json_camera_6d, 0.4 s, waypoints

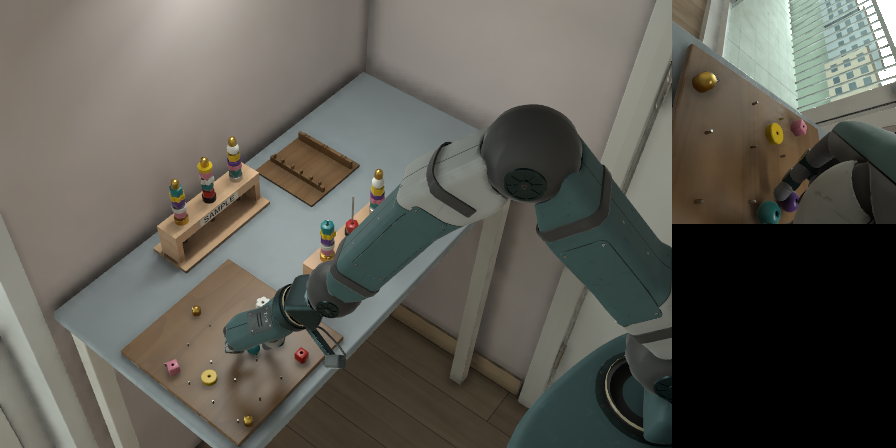R -125 186 1260, -7 35 93, -98 12 -12, 14, tips 15 26 125, 15 67 125, 6 44 74. Base. Camera 1090, 2 -67 -74
{"arm": {"position": [-0.125, 0.186, 1.260], "rotation": [0.158, 0.927, -0.340, -0.985, 0.122, -0.124], "gripper": 0.014, "thumb": [0.015, 0.026, 0.125], "index": [0.015, 0.067, 0.125], "middle": [0.006, 0.044, 0.074]}, "base": [0.000, 0.000, 0.000]}

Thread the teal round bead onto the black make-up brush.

{"arm": {"position": [-0.126, 0.187, 1.266], "rotation": [0.153, 0.928, -0.340, -0.985, 0.116, -0.126], "gripper": 0.009, "thumb": [0.015, 0.033, 0.125], "index": [0.015, 0.062, 0.125], "middle": [0.006, 0.044, 0.073]}, "base": [0.000, 0.000, 0.000]}
